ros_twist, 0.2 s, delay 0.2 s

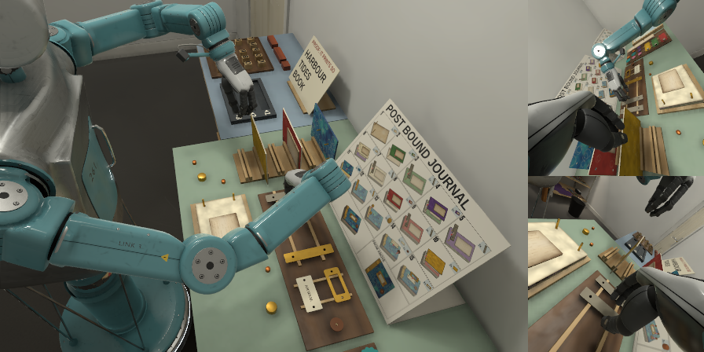R 585 -106 61, 0 0 -100, -6 100 0, 32, tips 15 23 124, 21 70 125, 4 70 125. L 493 111 208, 0 0 -100, -57 82 0, 6, tips 15 -36 125, 21 -57 125, 4 -57 125. Base. Camera 368 -622 781, 17 65 -74, 97 -25 1

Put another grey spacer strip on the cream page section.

right_twist: {linear: {x: 0.001, y: 0.009, z: -0.073}, angular: {x: 0.00, y: 0.00, z: 0.00}}
right_gripper: {position: 0.032}
right_thumb: {thumb_x: 0.000, thumb_y: 0.000, thumb_z: 0.000}
right_index: {index_x: 0.000, index_y: 0.000, index_z: 0.000}
right_middle: {middle_x: 0.000, middle_y: 0.000, middle_z: 0.000}
left_twist: {linear: {x: 0.000, y: 0.000, z: 0.000}, angular: {x: 0.00, y: 0.00, z: 0.00}}
left_gripper: {position: 0.006}
left_thumb: {thumb_x: 0.000, thumb_y: 0.000, thumb_z: 0.000}
left_index: {index_x: 0.000, index_y: 0.000, index_z: 0.000}
left_middle: {middle_x: 0.000, middle_y: 0.000, middle_z: 0.000}
cmd_vel: {linear: {x: 0.000, y: 0.000}, angular: {z: 0.00}}
